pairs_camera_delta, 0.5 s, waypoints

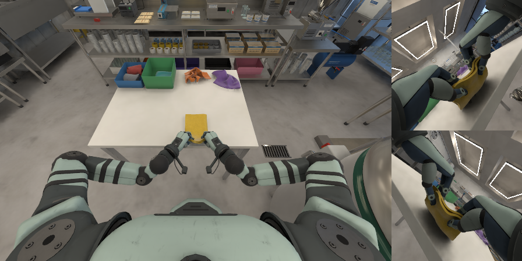R 36 40 631, -37 0 93, -32 -94 -12, 1, tips 12 30 105, 14 45 106, 2 44 106, -11 38 102. L -24 41 629, 38 1 92, -33 93 13, 1, tips 15 -30 105, 22 -43 106, 4 -44 107, -11 -39 102. Base. Head 0 56. Camera 1412, 0 -56 -83

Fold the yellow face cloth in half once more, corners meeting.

R: position x=-1 y=-47 z=-4 rotation rx=-16.0 ry=-0.4 rz=-0.5 grip=-1 thumb thumb_x=+4 thumb_y=+23 thumb_z=-9 index index_x=+3 index_y=-15 index_z=-6 middle middle_x=+1 middle_y=-8 middle_z=-4 ring ring_x=+0 ring_y=+0 ring_z=+0 | L: position x=-1 y=-47 z=-3 rotation rx=-15.8 ry=-0.5 rz=+0.6 grip=-1 thumb thumb_x=+0 thumb_y=-24 thumb_z=-10 index index_x=-5 index_y=+13 index_z=-5 middle middle_x=+0 middle_y=+10 middle_z=-5 ring ring_x=+0 ring_y=-1 ring_z=+0 | base forward=+0 left=+0 turn_left=+0.0
